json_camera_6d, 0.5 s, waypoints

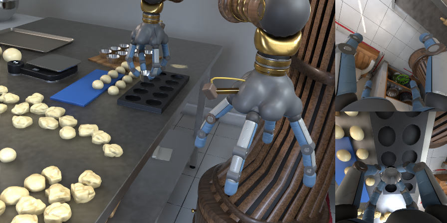R -74 -147 1374, -9 90 43, 40 43 -81, 56, tips 0 -38 178, 38 0 179, 0 37 178, -38 0 179. L 164 91 735, -9 90 42, -86 -28 42, 195, tips 0 110 179, 110 0 179, 0 -110 179, -110 0 179. Base. Camera 543, 9 -90 -42
{"right": {"position": [-0.074, -0.147, 1.374], "rotation": [0.910, -0.100, 0.402, 0.404, 0.429, -0.808], "gripper": 0.056, "thumb": [0.000, -0.038, 0.178], "index": [0.038, 0.000, 0.179], "middle": [0.000, 0.037, 0.178], "ring": [-0.038, 0.000, 0.179]}, "left": {"position": [0.164, 0.091, 0.735], "rotation": [-0.498, 0.328, -0.803, -0.863, -0.282, 0.420], "gripper": 0.195, "thumb": [0.000, 0.110, 0.179], "index": [0.110, 0.000, 0.179], "middle": [0.000, -0.110, 0.179], "ring": [-0.110, 0.000, 0.179]}, "base": [0.000, 0.000, 0.000]}

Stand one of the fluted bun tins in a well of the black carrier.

{"right": {"position": [-0.043, -0.094, 1.278], "rotation": [0.886, -0.115, 0.449, 0.453, 0.421, -0.786], "gripper": 0.041, "thumb": [0.000, -0.035, 0.177], "index": [0.031, 0.000, 0.176], "middle": [0.000, 0.031, 0.176], "ring": [-0.031, 0.000, 0.177]}, "left": {"position": [0.164, 0.091, 0.735], "rotation": [-0.498, 0.328, -0.803, -0.863, -0.282, 0.420], "gripper": 0.195, "thumb": [0.000, 0.110, 0.179], "index": [0.110, 0.000, 0.179], "middle": [0.000, -0.110, 0.179], "ring": [-0.110, 0.000, 0.179]}, "base": [0.000, 0.000, 0.000]}
